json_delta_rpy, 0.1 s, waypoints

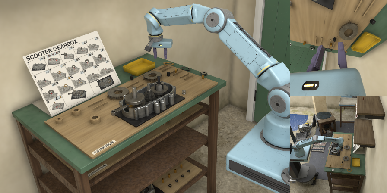R 737 -67 170, 7 -7 -100, 87 49 3, 38. Camera -304 1112 847, 60 -62 -50, -75 -66 -8

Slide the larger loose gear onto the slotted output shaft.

{"arm": {"position": {"x": 34.1, "y": -23.0, "z": -40.0}, "rotation": {"roll": -0.4, "pitch": -0.5, "yaw": 0.6}}}
